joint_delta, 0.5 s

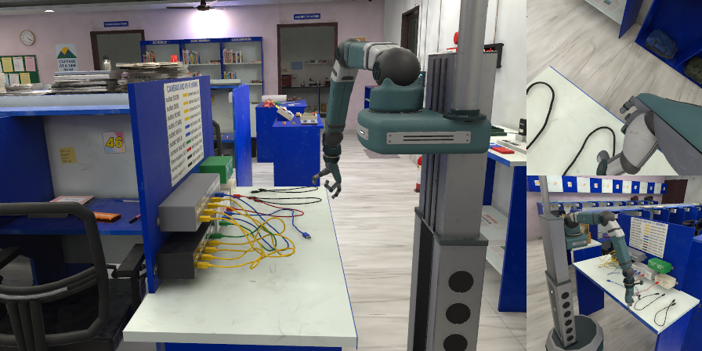R joints 76 75 81 15 108, 232 -559 51, 64 -17 -75, -77 -6 -64, 52, tips 15 9 115, 13 110 114, 6 44 74. Torso joints 847. Base. Camera 292 1182 546, 10 -97 -24, -100 -10 -3

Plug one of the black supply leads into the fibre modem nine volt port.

R498476519505502488t499500500i501476502m500500500
